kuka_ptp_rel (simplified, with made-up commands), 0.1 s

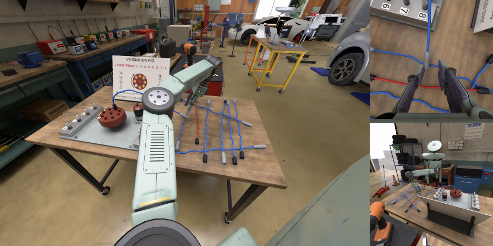R joints 15 107 97 55 92 111 -131, 753 -352 947, 18 39 -90, 91 -41 1, 31. Torso joints 614. Base. Head -29 41. Camera 230 -41 1352, 66 -36 -66, -48 -88 0

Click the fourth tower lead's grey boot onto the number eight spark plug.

PTP_REL {A1 -3.01, A2 -0.47, A3 -0.96, A4 3.81, A5 -0.53, A6 -1.72, A7 0.77}
GRIP(33.7)
